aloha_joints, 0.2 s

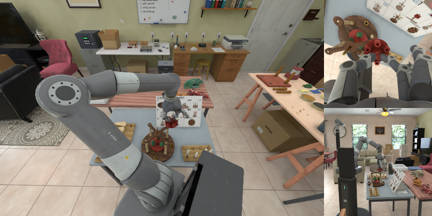R joints -9 43 -102 127 22 78 -10, 167 -375 287, -5 -8 -100, -60 -80 9, 9, tips 0 -18 174, 30 96 176, 0 14 177, -30 101 174. Torso joints 750. Base. Head -61 44. Camera -20 85 863, 35 -62 -70, -87 -49 0
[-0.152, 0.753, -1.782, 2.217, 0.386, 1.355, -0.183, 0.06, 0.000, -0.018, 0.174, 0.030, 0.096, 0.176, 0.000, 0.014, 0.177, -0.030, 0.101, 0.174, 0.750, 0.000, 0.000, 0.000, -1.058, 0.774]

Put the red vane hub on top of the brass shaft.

[-0.275, 0.770, -1.873, 2.227, 0.323, 1.439, -0.144, 0.00, 0.000, 0.005, 0.164, 0.030, 0.095, 0.176, 0.000, -0.019, 0.158, -0.030, 0.100, 0.174, 0.750, 0.000, 0.000, 0.000, -1.058, 0.774]
